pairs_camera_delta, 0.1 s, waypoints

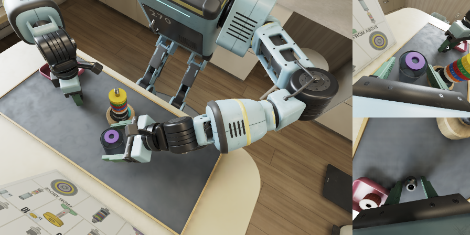R -329 -74 681, -17 47 87, 37 85 -38, 50. L -176 67 559, -90 13 42, 10 -87 48, 82. Base. Camera 1476, 16 -46 -87

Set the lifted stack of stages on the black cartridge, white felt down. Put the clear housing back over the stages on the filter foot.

R: position x=+0 y=+0 z=+0 rotation rx=-0.2 ry=+0.3 rz=+0.6 grip=-34 | L: position x=+1 y=+0 z=+0 grip=-37 | base forward=+0 left=+0 turn_left=+0.0
